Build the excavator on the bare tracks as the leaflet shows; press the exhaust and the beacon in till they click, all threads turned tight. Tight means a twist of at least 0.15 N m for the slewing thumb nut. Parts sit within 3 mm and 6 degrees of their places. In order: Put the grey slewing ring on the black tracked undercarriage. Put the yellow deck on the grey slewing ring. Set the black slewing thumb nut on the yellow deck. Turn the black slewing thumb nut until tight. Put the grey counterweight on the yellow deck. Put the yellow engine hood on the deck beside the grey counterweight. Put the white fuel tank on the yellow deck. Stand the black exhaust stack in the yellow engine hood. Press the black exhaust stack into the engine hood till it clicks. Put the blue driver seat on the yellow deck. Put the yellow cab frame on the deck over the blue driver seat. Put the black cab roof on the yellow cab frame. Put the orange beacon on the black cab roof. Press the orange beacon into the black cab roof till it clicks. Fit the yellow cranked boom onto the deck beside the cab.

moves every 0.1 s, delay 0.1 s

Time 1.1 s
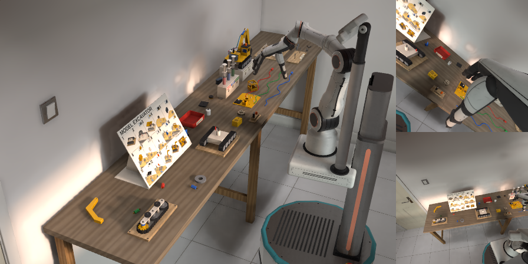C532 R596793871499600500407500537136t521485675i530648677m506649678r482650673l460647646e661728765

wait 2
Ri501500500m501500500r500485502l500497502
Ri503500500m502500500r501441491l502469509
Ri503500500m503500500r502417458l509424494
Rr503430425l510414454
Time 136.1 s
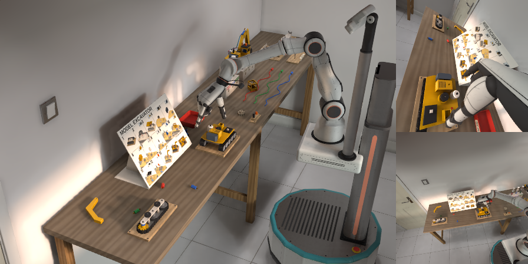C532 R514829808501600500415501448100t521484675i522649676m509562606r486557594l470555584e638731820

R505499507t500502501i500494502
R509499516t500508502i500487502
R514500524500501500500t500512501i500483501
R517501530500502500500t500513501i500488500
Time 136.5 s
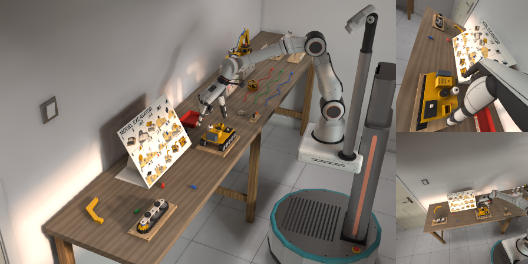C532 R517829812501600500415501448089t522490677i522638679m509562606r486557594l470555584e639731821

R519501534t500511500i500490500
R521502537500502500500t500510500i500488500
R524502537t500510500i500488500
R528502536501502499500t500510500i500489500
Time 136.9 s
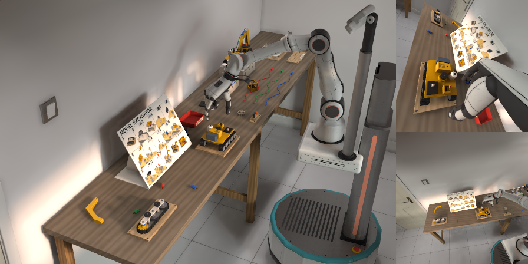C532 R523830825500600500413500450069t522503677i522624678m509562606r486557594l470555584e644729823

R530501533501502499500t500510500i500488500
R531502530500502499500t500509500i500488500
R533502529500502499500t500509500i500488500
R535502527501502499500t500510500i500488500
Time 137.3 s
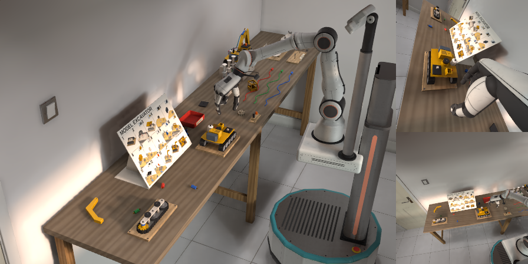C532 R536831840500600499412499453048t522515677i522609678m509562606r486557594l470555584e652727824

R537502525501502499500t500510500i500489500
R537502524501502499500t500510500i500494500
R537501522500502499500t500511500i499497500
R539501522500502499500t500501499i499498499
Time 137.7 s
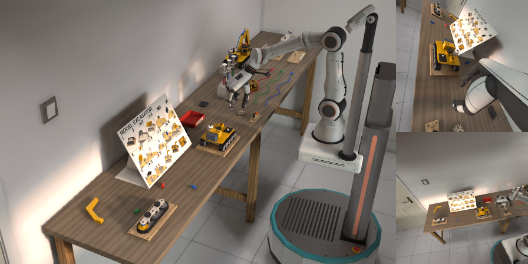C532 R551832851499600500410499456030t522527677i522596678m509562606r486557594l470555584e661726823

R538503521501502498500t500504499i500493499m500500498r500500499l500501499
R538505521501502498500i500499500m499500500r500501500l500500501
R535508520t500504500m500500501r500500501l500500501
R531512518500501498500t500504500m500500501r500500501
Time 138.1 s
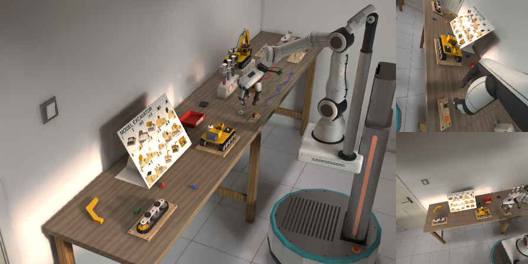C532 R570833862498600500409499459022t522534676i522593678m509561605r486557593l470555584e668725819

R522517512500501498500t500504500
R513518507t500504500i500495499m500500499r500500499l500500499
R506511503t500510498i501488497m500500496r500500496l501500496
Rt499500500i499501500m500501500r499500500l501500500
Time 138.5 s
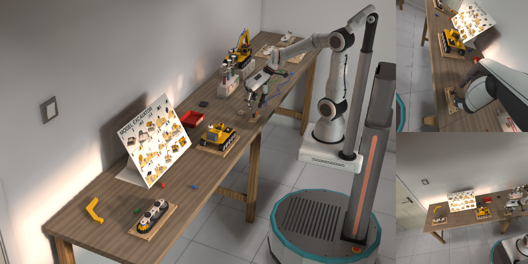C532 R578840867499600500408499460016t522539676i522591678m509561605r486557594l470555584e669725819

Ri499506501m500500501r500500501l500500501
R500500499l500500502
R500501499
R497505496
